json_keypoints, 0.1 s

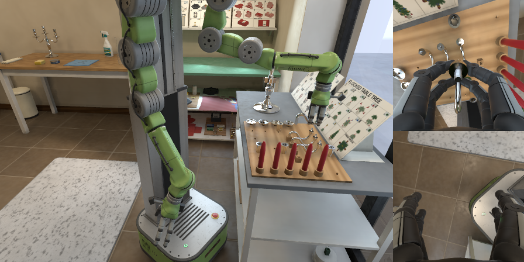R 171 -289 570, -20 -34 -92, -75 66 -8, 126, tips 18 -74 147, 18 74 147, -18 74 147, -18 -74 147. L 484 368 898, 1 0 -100, 33 -95 0, 5, tips 19 10 146, 18 -11 145, -18 -11 146, -18 11 145. Base. Camera 701 -675 1379, -57 66 -49, 76 65 -1
{"right": {"points": [194.9, -247.7, 680.4, 225.4, -336.7, 576.0, 115.7, -240.9, 564.5], "thumb": [18.4, -73.9, 146.7], "index": [18.4, 73.8, 146.7], "middle": [-18.4, 73.7, 146.7], "ring": [-18.4, -73.7, 146.7]}, "left": {"points": [483.4, 367.9, 1017.5, 488.3, 356.3, 897.5, 480.0, 380.3, 897.6], "thumb": [18.6, 10.4, 145.5], "index": [18.4, -10.9, 145.4], "middle": [-18.4, -10.5, 146.2], "ring": [-18.4, 10.9, 145.4]}, "base": [0.0, 0.0, 0.000]}

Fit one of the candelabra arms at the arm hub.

{"right": {"points": [195.2, -247.8, 680.4, 225.8, -336.7, 576.0, 116.1, -241.0, 564.5], "thumb": [18.4, -73.8, 146.7], "index": [18.4, 73.6, 146.7], "middle": [-18.4, 73.6, 146.7], "ring": [-18.4, -73.6, 146.7]}, "left": {"points": [446.6, 401.6, 1030.8, 448.9, 392.0, 910.8, 445.8, 411.7, 910.8], "thumb": [18.4, -13.0, 132.2], "index": [18.4, 21.4, 125.1], "middle": [-18.4, 24.1, 124.4], "ring": [-18.4, -22.1, 124.3]}, "base": [-0.1, 0.1, 0.000]}
